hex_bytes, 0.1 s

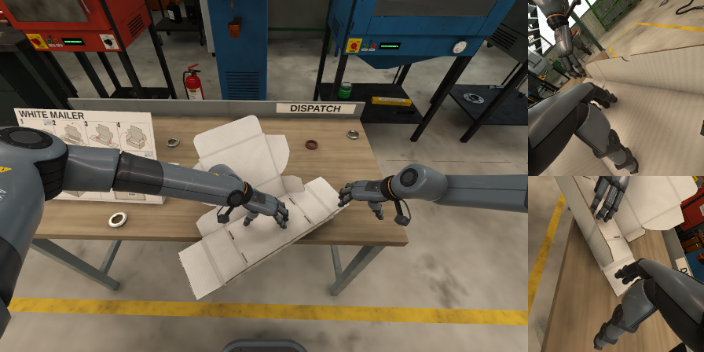R 301 615 387, 21 97 8, -82 13 55, 96, tips 17 -13 122, 29 106 123, 6 107 124, -18 107 121. L 4 649 356, 2 100 1, -100 2 0, 96, tips 17 13 122, 29 -106 123, 6 -107 125, -18 -106 121. Base. Head 0 50. Camera 1466, 0 76 64, 100 0 0

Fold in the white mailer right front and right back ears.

7E384A7F37EC83F7860008008008008008008008008008008008008007FA80A7A580C8017EC000800800800800800800800800800800800800800800800800800
